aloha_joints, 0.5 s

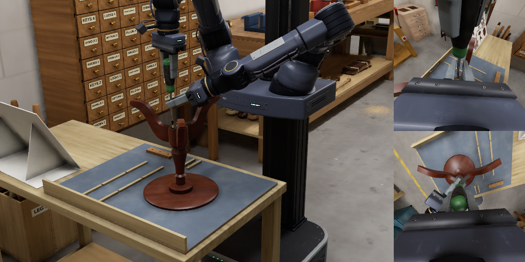R joints -38 53 -25 52 1 85 36, 567 0 424, 0 -1 -100, -25 -97 0, 31. L joints 29 54 45 102 41 10 -114, 565 -2 327, 42 -81 -42, -89 -46 0, 16. Torso joints 577. Base. Camera 1725 1027 848, -72 -58 -37, -62 79 -3
[0.506, 0.945, 0.789, 1.784, 0.716, 0.167, -1.995, 0.14, -0.671, 0.933, -0.442, 0.906, 0.019, 1.481, 0.620, 0.28, 0.577, 0.000, 0.000, 0.000]

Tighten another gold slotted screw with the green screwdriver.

[0.508, 0.948, 0.789, 1.783, 0.714, 0.166, -1.998, 0.14, -0.759, 0.978, -0.678, 0.916, 0.208, 1.485, 1.643, 0.01, 0.578, 0.000, 0.000, 0.000]
